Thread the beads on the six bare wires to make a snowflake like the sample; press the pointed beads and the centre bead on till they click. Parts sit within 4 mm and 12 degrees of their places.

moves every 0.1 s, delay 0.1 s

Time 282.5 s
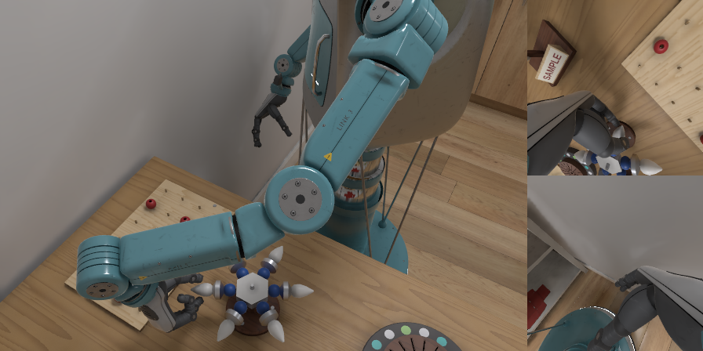C548 R508759523524561425419556520096t515488623i521606624m504606625e561660564 L471690355559550563501421562014t515473624i515433626m506457574e512632357

hold
Lt500495500i500505500
L501500500
L502500500i500506500
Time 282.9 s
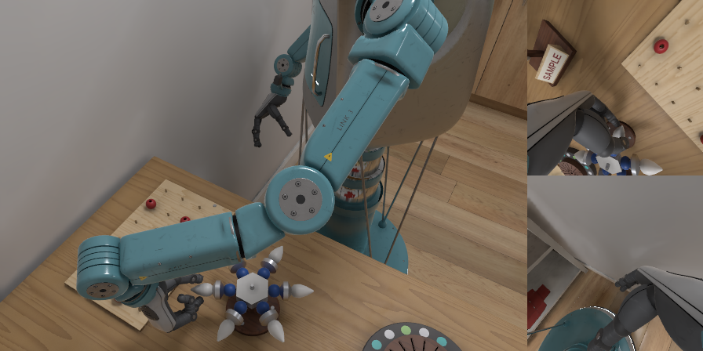C548 R508759523524561425419556520096t515488623i521606624m504606625e561660564 L471690355559550563501421562011t515472624i515434626m506457574e512632357

Lt500496500i500506500
L502500500t500501500i501506500
L503500500t501489497i502512496m500500499
L505501500t502477491i504522490m500500497
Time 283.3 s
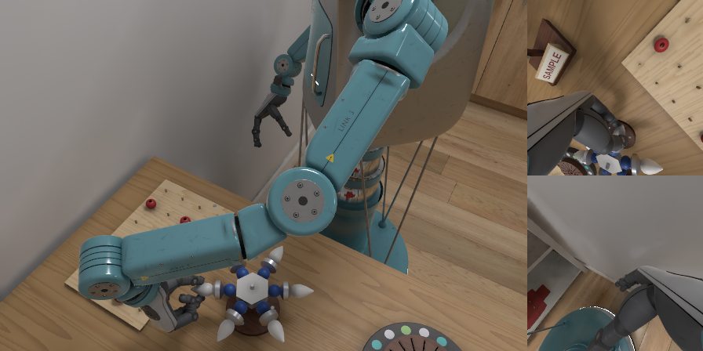C548 R508759523524561425419556520096t515488623i521606624m504606625e560660564 L472690355559550563501421562006t516469624i516440626m506457574e513632356

L507501501t503465484i506532482
L509501502t504461480i507536479m500500497e510498493
L511502502t503461479i507537477m500500497e511497492
L512502502m500500497
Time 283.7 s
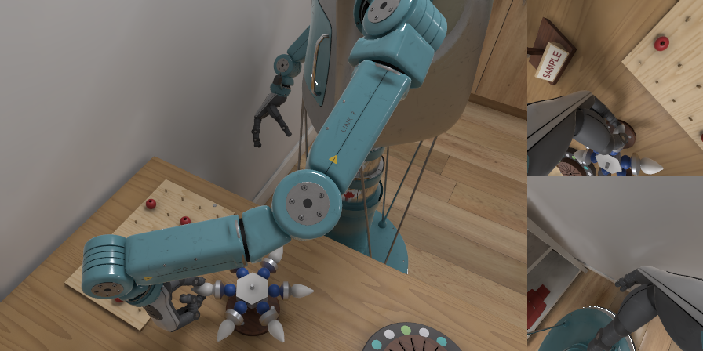C548 R508759523524561425420556520096t515488623i521606624m504606625e560660564 L473690355559551563502421562004t518467624i516440625m506457570e515631354

L509502502t503462480m500500497
L504501501m500500497
L499501500
L499500500m500500497
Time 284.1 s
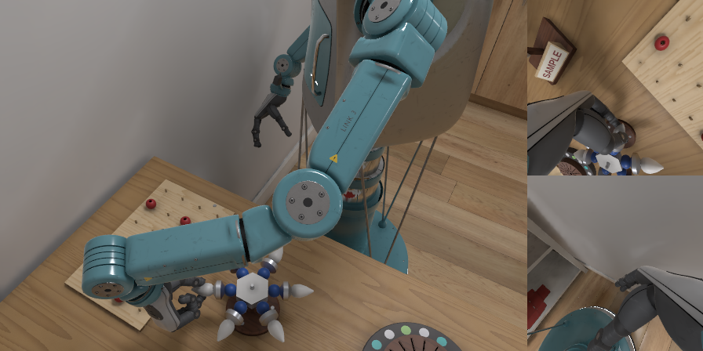C548 R508759523524561425419556520096t515488623i521606624m504606625e560660564 L472690355559550563501421561003t517466624i517440625m506457567e514631355

hold
hold
Lm500499498
hold
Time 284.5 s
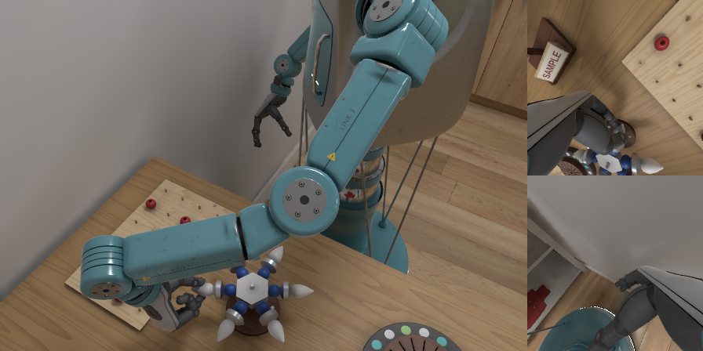C548 R508759523524561425419556520096t515488623i521606624m504606625e560660564 L472690355559550563501421562003t517466624i516440625m506456565e513631356

hold
Lt504468485i506532484m500499498
L500500500t502475489i504525488
L499500500t502482494i503519493
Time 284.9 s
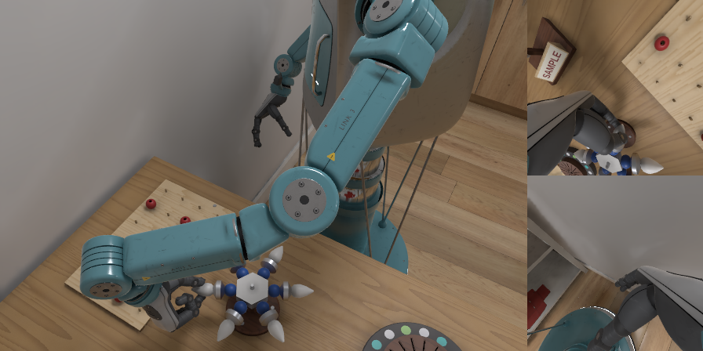C548 R508759523524561425419556520096t515488623i521606624m504606625e560660564 L472690355559550563501421562004t517467624i516440625m506455563e513631356

Lt501488496i502513495
L497500500t501491497i501510496
L496500500t500492498i500508498
L496500500t501494498i501506498
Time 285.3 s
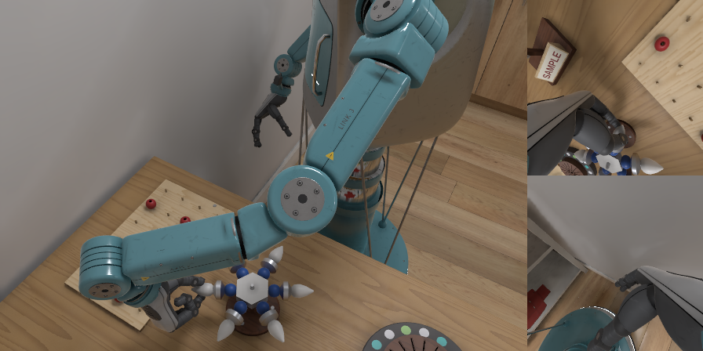C548 R508759523524561425419556520096t515488623i521606624m504606625e560660564 L472690355560550563501421562005t516467624i516440625m506455562e512631356

Lt501495499i500505499m500500501
Lt501496499i500504499m500500502
hold
Lt501497499i500503499m500501503
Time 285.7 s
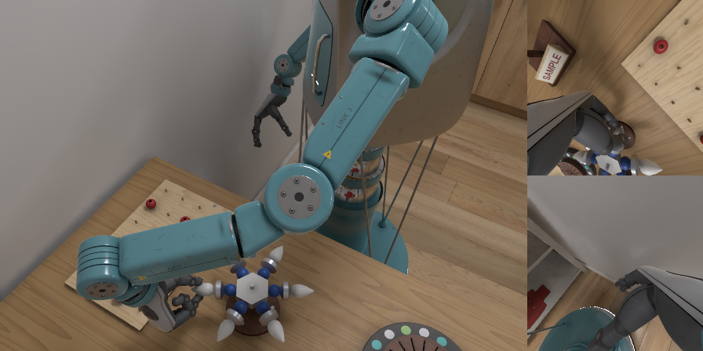C548 R508759523524561425419556520096t515488623i521606624m504606625e560660564 L471690355560550563501421562005t516467624i516440625m506455563e512630357

Lm500500502
Lt500498500i500502500m500500501
L499499499t500501500i500499500m500499499
hold
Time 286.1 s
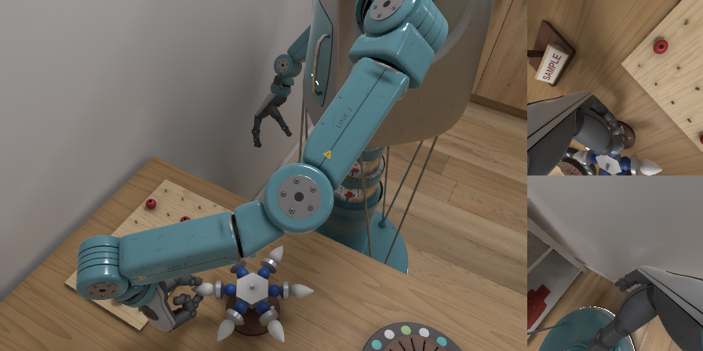C548 R508759523524561425419556520096t515488623i521606624m504606625e560660564 L471690355559550563501421562006t516468624i515439626m507455565e511630357

L499499499t500502500i500498500
L499499499t500503500i500498500m500500499
L499499499t500504500i500496500
L497497497500501501500t500505500i500494500m500500502
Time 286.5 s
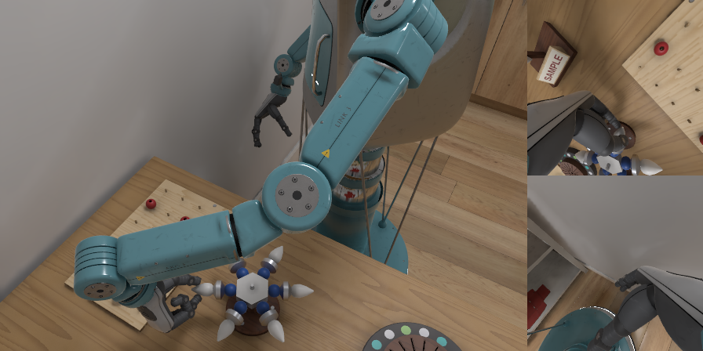C548 R508759523524561425419556520096t515488623i521606624m504606625e560660564 L470689354559550563501421562010t516471624i516437625m507455563e511630357

L494494494501502502500m500502507
L492493497501504505500m500501505
L491493504501506509500m500501507
L490494510502508512500t499501501m500500505
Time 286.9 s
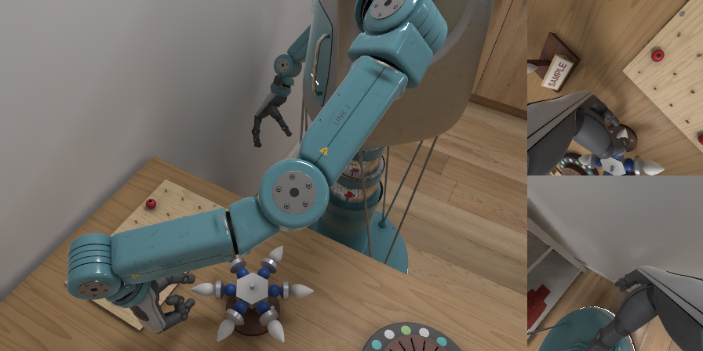C548 R508759523524561425419556520096t515488623i521606624m504606625e560660564 L467687354559554560510421560015t516474624i516431625m507456569e511629356

L488495513503510514500m500501504
L488497514503511515500m500500502
L488498514503511516500m500500501
L489498515503511515500
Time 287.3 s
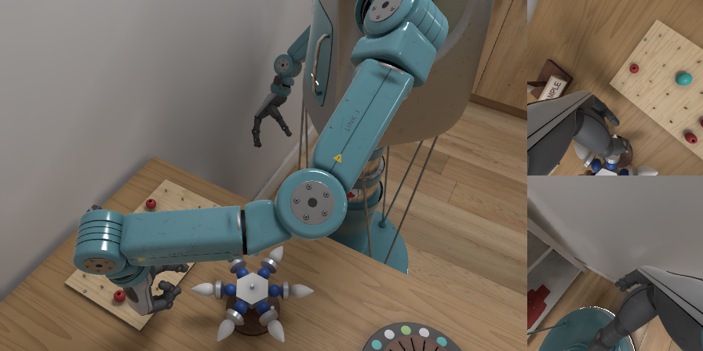C548 R508759523524561425419556520096t515488623i521606624m504606625e560660564 L462686359555564554537424553016t515475625i516431625m507457573e517630353

L489499515503511515500
L489500515503511516500
L489500515503511516500
L490500515503511515500
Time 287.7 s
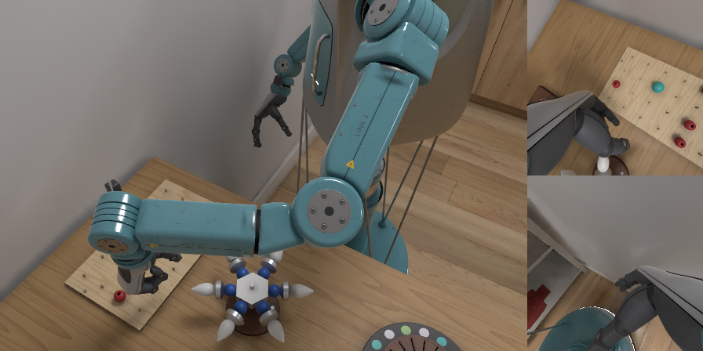C548 R508759523524561425419556520096t515488623i521606624m504606625e560660564 L457686365548574548561433542016t515475625i516431625m507457574e522632351

L490500515503511515500
L490501515503511515500
L490502515503511516500
L490503515503511516500
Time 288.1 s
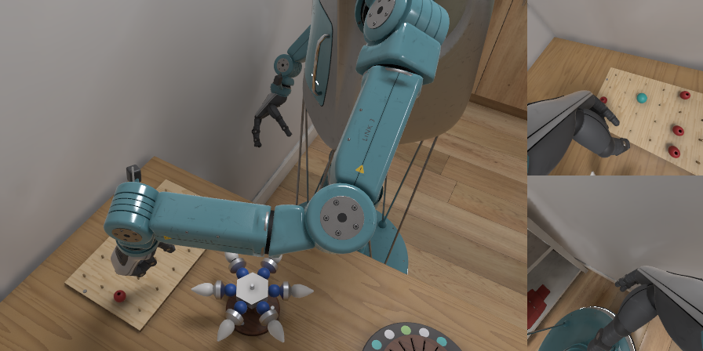C548 R508759523524561425419556520096t515488623i521606624m504606625e560660564 L453686371540581544579445529016t515475625i516431625m507457574e525634351

L490503515503511515500
L490503515503511515500
L490504515503511516500
L491505514503511516500
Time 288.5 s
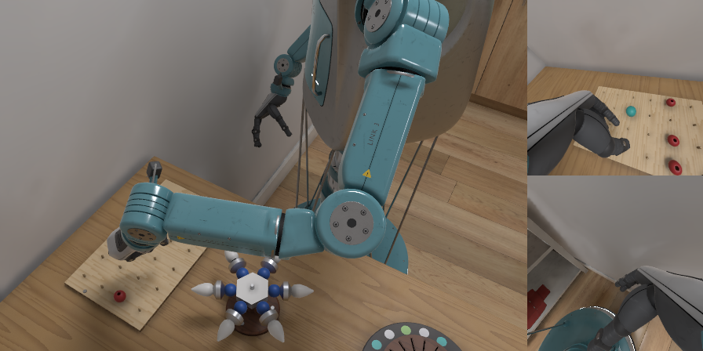C548 R508759523524561425419556520096t515488623i521606624m504606625e560660564 L448688378528586542593464512016t515475625i516431625m507457574e529637351

L491506514503511515500e507506502
L491507513502511515500
L492509512503511515500
L495510510503509513500
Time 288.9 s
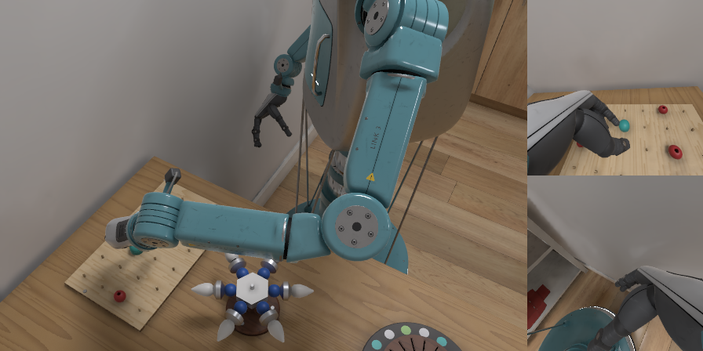C548 R508759523524561425419556520096t515488623i521606624m504606625e560660564 L444691383515590542599486495016t515475625i516431625m507457574e532640352

L497510505502507511500
L499508503501505507500
hold
L500501500500500501500
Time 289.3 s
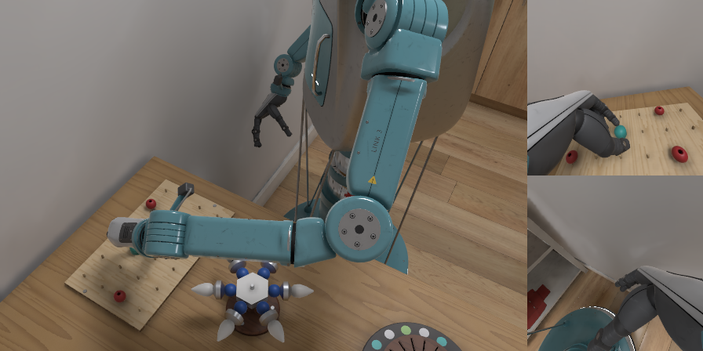C548 R508759523524561425419556520096t515488623i521606624m504606625e560660564 L442694386507590543599500485016t515475625i516431625m507457574e534643355

hold
hold
hold
L495501500t500502500i499499500
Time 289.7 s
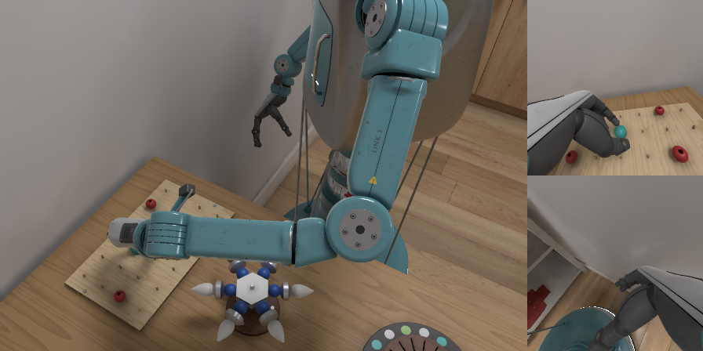C548 R508759523524561425419556520096t515488623i521606624m504606625e560660564 L442694386506590543599500485016t515475625i516431625m507457574e534644355

L490503500t500503500i499497500
L488507501
L488511501i500498500
L492514502
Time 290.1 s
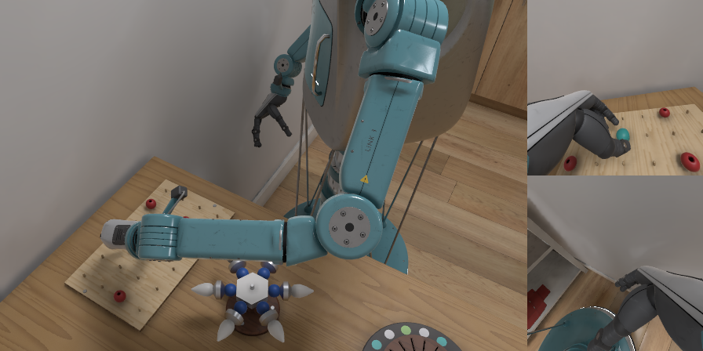C548 R508759523524561425419556520096t515488623i521606624m504606625e560660564 L438697386506590543599500485020t515478625i515429625m507457574e529645358

L496515502
L498514502500500500500
L499511501
L500506501
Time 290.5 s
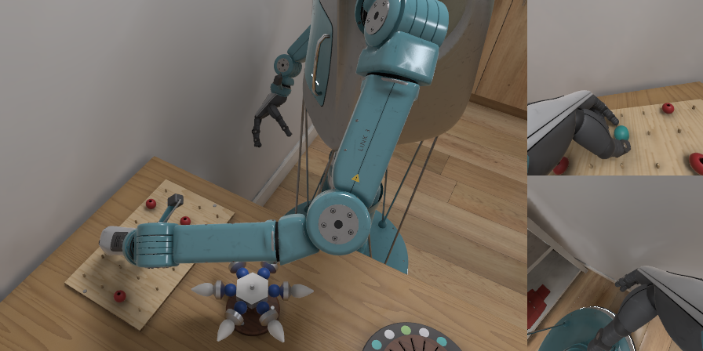C548 R508759523524561425419556520096t515488623i521606624m504606625e560660564 L437702387506590544599500485020t515478625i515429625m507457574e528647360

hold
hold
Lt500496500i500503500
Lt500493500i500505500
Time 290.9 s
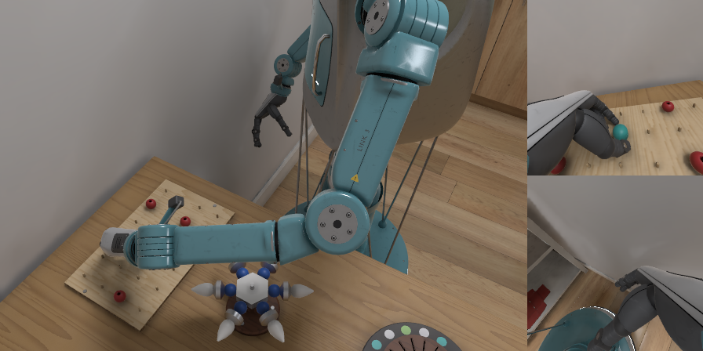C548 R508759523524561425419556520096t515488623i521606624m504606625e560660564 L437703387506590543599500485020t515477625i515429625m507457574e528647361

Li500505500
Lt500494500i500506500
Lt500498499i500502499
Lt501494498i501506498m500500499
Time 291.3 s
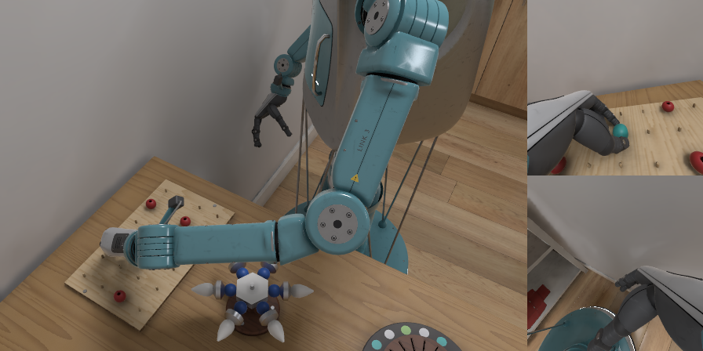C548 R508759523524561425419556520096t515488623i521606624m504606625e560660564 L437703387506590543599500485013t515472625i515433626m507457574e528647361

Lt501490497i502509497m500500497
Lt501489497i502510498
Lt501491498i501508499m500500497
L500499500t500495499i500505499m500500497
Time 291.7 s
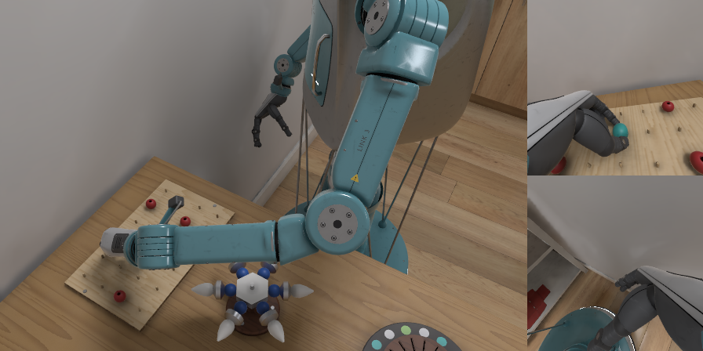C548 R508759523524561425419556520096t515488623i521606624m504606625e560660564 L437703387506590543599500485012t515471624i516433625m507457571e528647361

L500498500t500496499i500504499m500500497
L500495500m500500497
L500492500
L500487499
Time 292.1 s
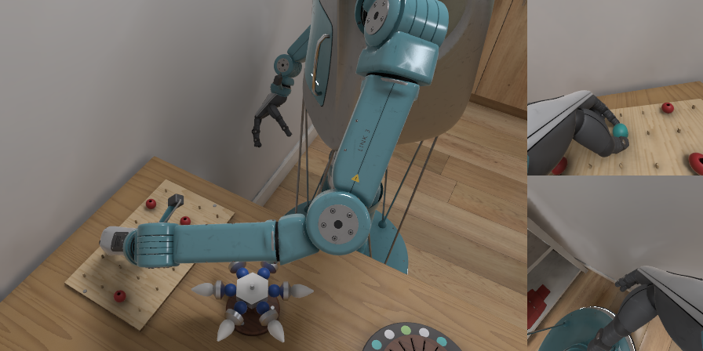C548 R508759523524561425419556520096t515488623i521606624m504606625e560660564 L437701387506590543599500485013t515472624i515433625m507456567e528647360

L501483499500501500500
L508477496500502500500
L516473491500503500500
L528473485500504500500
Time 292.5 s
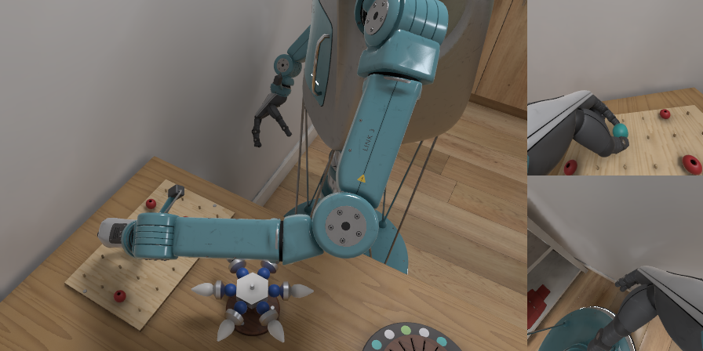C548 R508759523524561425419556520096t515488623i521606624m504606625e560660564 L440692385507590543599500483013t515472624i515433625m507456567e531643355

L537474481501504500500t501494499i501506499
L543478477501504500500t501493499m500499499
L546483475500505499500t501492498i501508498m500499498
L548487474500505499500t501491498i501509498m500500497
